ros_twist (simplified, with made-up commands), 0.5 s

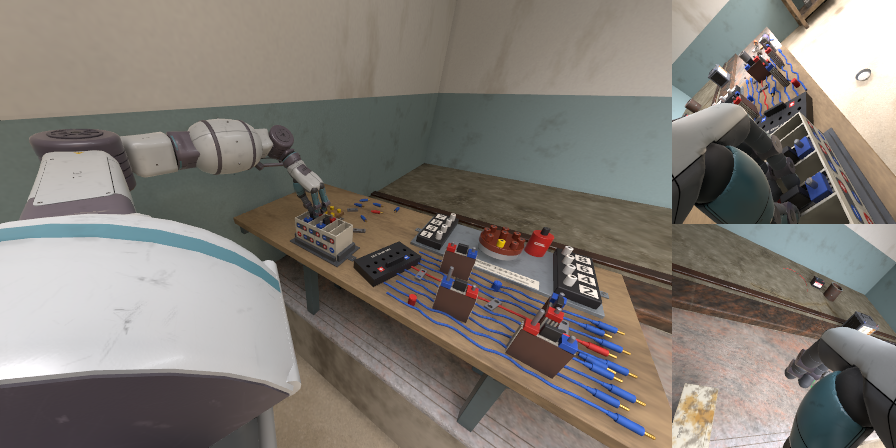R 805 -215 359, 0 0 -100, 100 -1 0, 119, tips 21 -14 152, 30 130 154, 6 130 155. L 364 772 123, 17 2 -98, -55 83 -8, 11, tips 21 -41 152, 35 -72 155, 9 -72 154. Base. Head 70 31. Camera 193 85 494, 29 80 -52, 94 -34 0

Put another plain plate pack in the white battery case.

right_twist: {linear: {x: 0.000, y: 0.000, z: 0.000}, angular: {x: 0.00, y: 0.00, z: 0.00}}
right_gripper: {position: 0.119}
right_thumb: {thumb_x: 0.000, thumb_y: 0.000, thumb_z: 0.000}
right_index: {index_x: 0.000, index_y: 0.000, index_z: 0.000}
right_middle: {middle_x: 0.000, middle_y: 0.000, middle_z: 0.000}
left_twist: {linear: {x: -0.001, y: 0.000, z: 0.016}, angular: {x: 0.00, y: 0.00, z: 0.00}}
left_gripper: {position: 0.016}
left_thumb: {thumb_x: 0.000, thumb_y: -0.002, thumb_z: 0.002}
left_index: {index_x: -0.001, index_y: -0.002, index_z: 0.000}
left_middle: {middle_x: 0.000, middle_y: -0.003, middle_z: 0.000}
cmd_vel: {linear: {x: 0.000, y: 0.000}, angular: {z: 0.000}}
head: {pan: 0.00, tilt: 0.00}
